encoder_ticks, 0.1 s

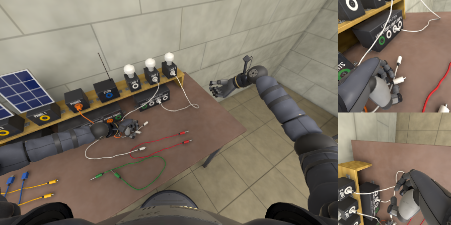R joints 47 41 -38 75 83 -69 105, 652 -207 187, 21 94 -25, 27 -31 -91, 7, tips 17 31 106, 18 63 108, 7 44 74, -10 40 66, -21 39 60. L joints 42 58 -81 102 40 -23 61, 481 183 1, -8 -42 -91, -98 18 0, 10, tips 17 -29 107, 18 -65 108, 6 -43 74, -10 -40 66, -22 -39 60. Torso joints 772. Base. Head 0 53. Camera 124 0 655, 61 0 -80, 0 -100 0
2582,2512,1617,2906,2991,1260,3242,7,17,31,106,18,63,108,7,44,74,-10,40,66,-21,39,60,2527,2706,1130,3205,2504,1787,2739,10,17,-29,107,18,-65,108,6,-43,74,-10,-40,66,-22,-39,60,772,0,0,2048,2048,2648

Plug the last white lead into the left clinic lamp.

2582,2512,1617,2906,2992,1260,3242,7,18,31,106,18,62,108,7,44,73,-10,40,66,-21,39,60,2518,2699,1134,3198,2493,1789,2744,10,17,-29,107,18,-65,108,6,-43,74,-10,-40,66,-21,-39,59,772,0,0,2048,2048,2648
